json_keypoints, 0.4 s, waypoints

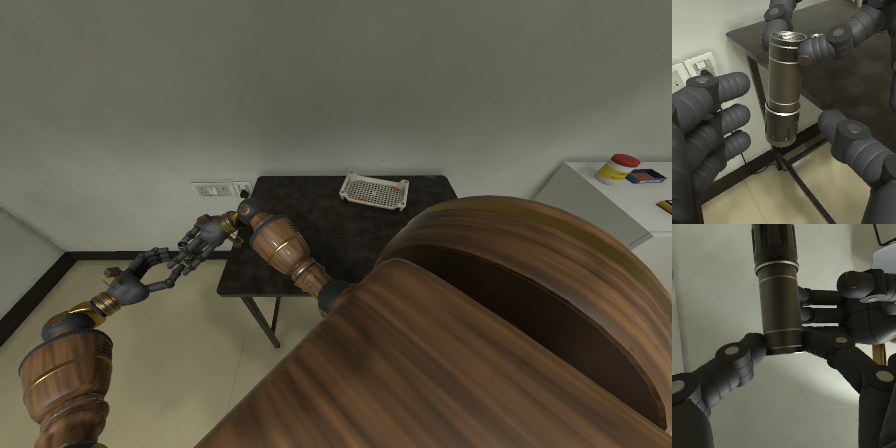R 715 -42 126, 51 76 -40, -84 54 -3, 20, tips 0 -20 144, 23 82 144, 0 18 146, -23 82 144. L 716 15 92, 24 -96 -16, -96 -20 -21, 46, tips 0 33 144, 23 -31 146, 0 -31 146, -23 -31 146. Camera 106 -57 671, 47 -48 -74, -71 -70 0
{"right": {"points": [654.2, -133.9, 174.0, 732.2, -53.1, 127.1, 698.4, -31.3, 125.8], "thumb": [0.0, -19.8, 143.7], "index": [23.0, 82.1, 143.8], "middle": [0.0, 18.1, 145.8], "ring": [-23.0, 82.1, 143.8]}, "left": {"points": [687.3, 130.5, 111.5, 684.4, 8.8, 85.6, 747.5, 22.2, 99.3], "thumb": [0.0, 32.8, 144.5], "index": [23.0, -30.7, 146.4], "middle": [0.0, -30.9, 146.4], "ring": [-23.0, -30.9, 146.4]}}

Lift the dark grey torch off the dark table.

{"right": {"points": [653.9, -134.0, 174.4, 725.8, -49.3, 127.1, 704.3, -35.4, 126.3], "thumb": [0.0, 10.1, 127.9], "index": [23.0, 81.8, 143.9], "middle": [0.0, -27.0, 115.8], "ring": [-23.0, 81.7, 144.0]}, "left": {"points": [687.2, 130.6, 111.7, 684.0, 8.8, 85.7, 747.7, 22.4, 99.6], "thumb": [0.0, 32.7, 144.6], "index": [23.0, -30.5, 146.6], "middle": [0.0, -30.9, 146.7], "ring": [-23.0, -30.5, 146.6]}}
